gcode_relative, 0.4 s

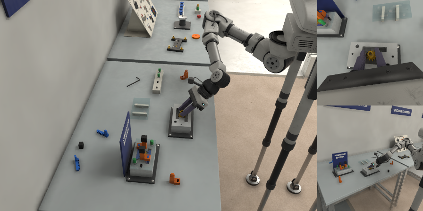R 632 233 72, 65 25 -72, 35 -94 0, 28. Base. Camera 535 1239 952, 15 -75 -64, -98 -20 0

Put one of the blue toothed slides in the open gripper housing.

G91 G1 X0.0 Y0.1 Z4.0 A0.0 B0.0 C0.0 S25.5
